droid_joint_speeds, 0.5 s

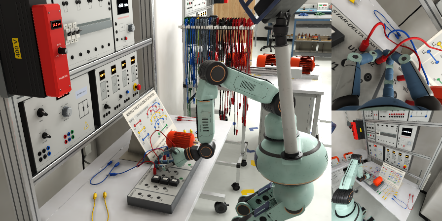R joints -39 48 124 32 -71 74, 476 277 71, 92 13 -37, 21 -97 16, 11, tips 0 -22 145, 8 -7 145, 6 6 144. Torso joints 219. Base. Camera -65 1580 881, 33 -87 -36, -94 -34 -3

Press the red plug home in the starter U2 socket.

[0.00, 0.00, 0.00, 0.00, 0.00, 0.00, 0.87, 0.000, 0.000, 0.000, 0.000, 0.001, 0.000, -0.010, 0.007, 0.004, 0.000, 0.000, 0.000, 0.000]
